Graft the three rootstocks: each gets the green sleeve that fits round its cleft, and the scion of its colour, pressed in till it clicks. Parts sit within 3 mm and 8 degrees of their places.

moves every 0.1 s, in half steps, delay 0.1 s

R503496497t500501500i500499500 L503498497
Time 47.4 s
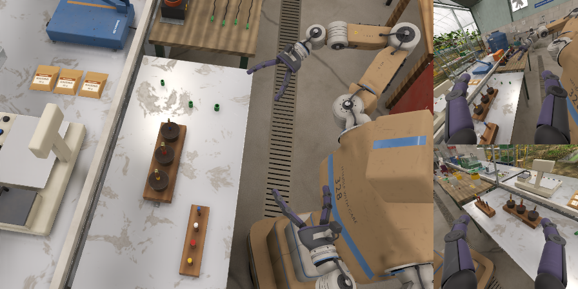C562 R543754444426537444443511581126t500426646i500574647e652718463 L556720333480507598595524518126t500575646i500426647e576750222

R498478500502506498500t500512500i500488500e507518503
R493448506501516494500e513526501
R489442513502524489500t500511499i500489499e508514500
R483462516503532487500t500507499i500490499e499492496
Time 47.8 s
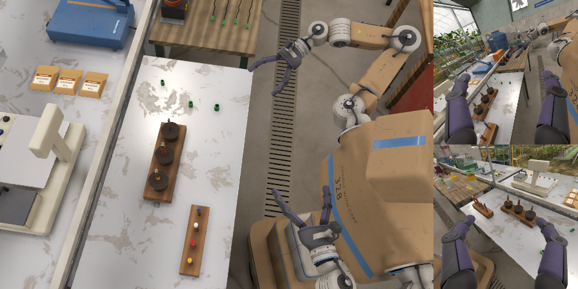C562 R542746446423541451452512587107t500438646i500561647e653721463 L556720333480507598595524518126t500575646i500426647e576750222

R477486517503534487500t500506500i500489500e494484499
R476498522503536485500t500505500i500488500e487484505
R473506525503536485500t500506500i500488500e476486514
R469514528503536485500t500507500i500488500e466486520
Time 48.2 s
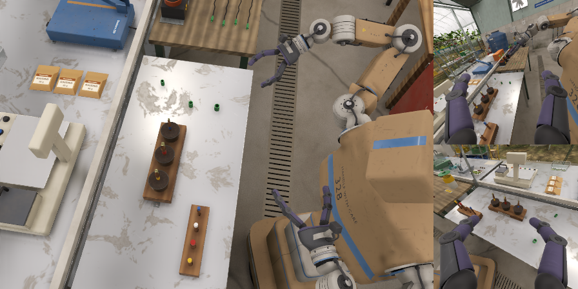C562 R535746452418551474479515597083t500446646i500546647e650718464 L556720333480507598595524518126t500575646i500426647e576750222

R467522528503536485500t500508500i500488500e454486525
R466528530505536485500t500508500i500489500e446490531
R462540533505536487500t500508500i500495500e433498538
R457556538503536487500t500508500i500495500e422492534
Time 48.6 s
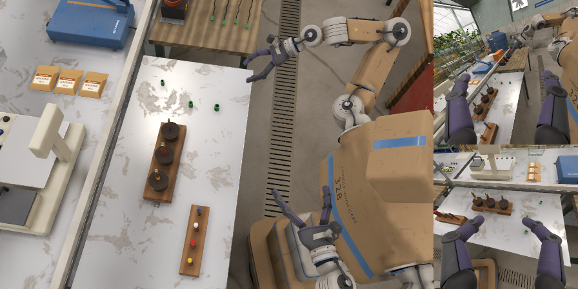C562 R528753458420559493502513599064t500455646i500536647e639717470 L556720333480507598595524518126t500575646i500426647e576750222

R454572539503536485500t500508500e411486531
R456584539503534485500t500501500i500498500e406492528
R461592536505534487500t500510499i500483497
R466598532503532487500t500505500i500499500
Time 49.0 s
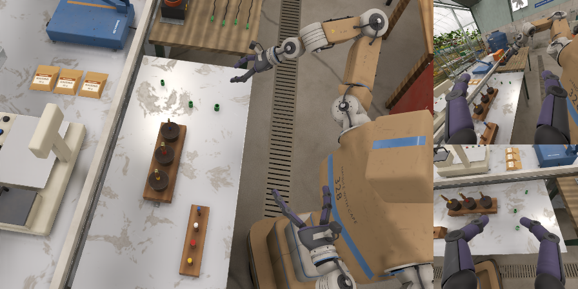C562 R518772468428568516530510595046t500464646i500527646e621716476 L555720333480507598595524518126t500575646i500426647e576750222

R473602525503530487500t500513498i500485496e398524519
R478606519504526489500t500500501i500508501
R483608514502524491500
R488608511503520493500
